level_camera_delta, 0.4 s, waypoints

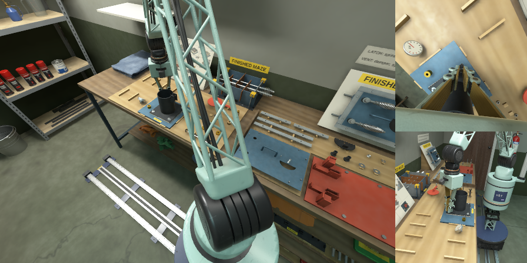R -198 623 846, 0 100 0, 98 0 22, 11. Base. Camera 678, 0 74 67, 100 0 0

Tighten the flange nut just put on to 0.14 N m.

R500500500500578500489 B500500500
